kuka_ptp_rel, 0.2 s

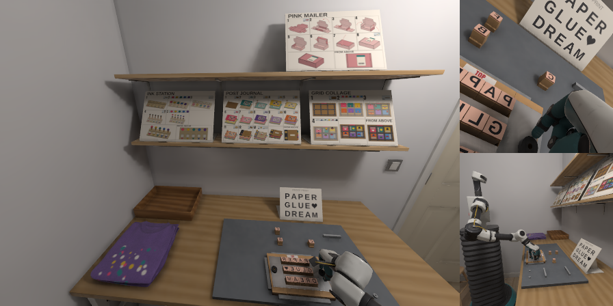R joints -22 55 104 20 -51 53, 371 -508 64, 0 -2 -100, 89 -46 1, 18, tips 15 24 124, 15 70 126, 6 43 73, -10 41 63, -21 39 58. Torso joints 456. Base. Camera 78 -31 757, 90 -24 -37, -26 -96 0

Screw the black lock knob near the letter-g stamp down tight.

PTP_REL {A1 -3.40, A2 6.84, A3 -1.78, A4 14.71, A5 11.88, A6 -18.06}
GRIP(17.6)
SET_middle({middle_x -0.5, middle_y 0.5, middle_z 1.0})
SET_ring({ring_x 0.0, ring_y 0.0, ring_z 1.1})
SET_little({little_x -0.6, little_y 0.9, little_z -0.2})
